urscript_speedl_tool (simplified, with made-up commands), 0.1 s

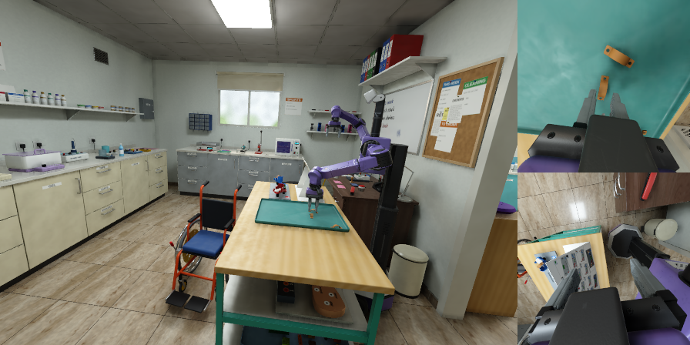R 653 63 1909, 0 100 0, 100 0 -7, 94. L 345 470 1201, 0 100 0, 99 0 -14, 28. Base. Camera 523, 1 22 98, 100 -5 0

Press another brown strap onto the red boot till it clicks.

right: speedl(in_tool([0.000, 0.000, 0.000, 0.00, 0.00, 0.00]), a=5)
right: rq_move(0)
left: speedl(in_tool([0.000, 0.002, 0.049, 0.00, 0.00, 0.00]), a=5)
left: rq_move(178)
set_base([0.000, 0.000, 0.00])
